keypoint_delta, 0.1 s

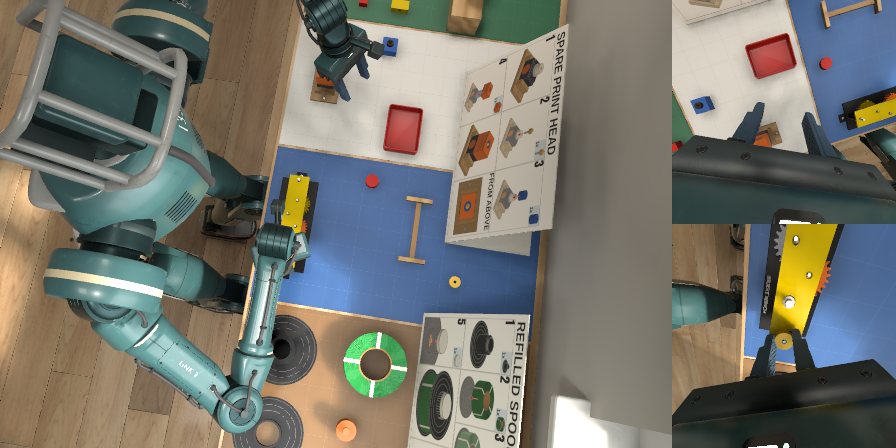R -103 1308 213, -1 100 0, 96 0 28, 22. L 46 1193 565, 28 94 -21, -63 1 -78, 54. Base. Camera 1368, 1 98 22, 100 -1 0

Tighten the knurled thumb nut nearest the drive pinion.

R500500500508500502492500498 L500500500 B500500500
